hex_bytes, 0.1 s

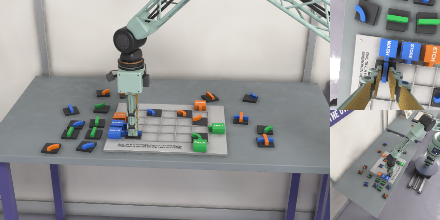R -115 880 1594, 0 100 0, 7 0 100, 20. Base. Camera 926, 0 45 89, 100 0 0

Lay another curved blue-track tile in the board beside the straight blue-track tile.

8038037B7800800800DA5800800800
